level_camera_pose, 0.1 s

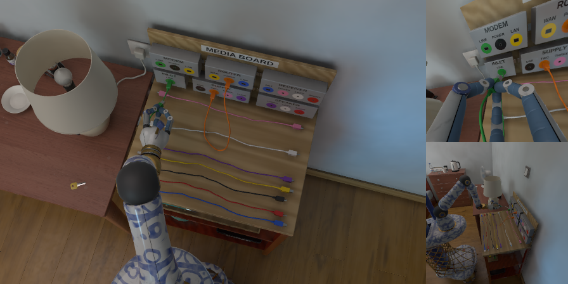R -169 1328 575, 10 24 97, 65 72 -25, 5, tips 0 -14 146, 3 2 141, -12 7 146. Base. Camera 2248, 0 94 33, 100 0 0
R458832394510524597565572475005t500500500i500500500m500500500 B500500500

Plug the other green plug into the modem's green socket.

R456828402490514599557582495000t500513493i498498499m514485489
